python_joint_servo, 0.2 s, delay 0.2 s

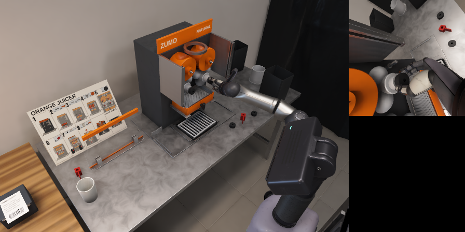R joints 143 67 40 82 62 51 16, 617 -496 1018, 98 -18 0, -10 -55 -83, 26, tips 11 16 104, 20 54 105, 5 55 105, -9 36 47. Torso joints 605. Base. Camera 79 476 1775, 47 -57 -68, -78 -63 0
arm.servo_j([2.498, 1.171, 0.706, 1.432, 1.082, 0.891, 0.272])
arm.gripper.move(0.026)
arm.move_thumb(0.011, 0.016, 0.104)
arm.move_index(0.020, 0.054, 0.105)
arm.move_middle(0.005, 0.055, 0.105)
arm.move_ring(-0.009, 0.036, 0.047)
torso.move(0.605)
base.move(0.000, 0.000, 0.000)

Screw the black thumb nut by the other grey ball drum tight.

arm.servo_j([2.330, 1.234, 0.979, 1.119, 2.081, 0.852, 0.122])
arm.gripper.move(0.012)
arm.move_thumb(0.016, 0.045, 0.095)
arm.move_index(0.018, 0.041, 0.100)
arm.move_middle(0.005, 0.044, 0.100)
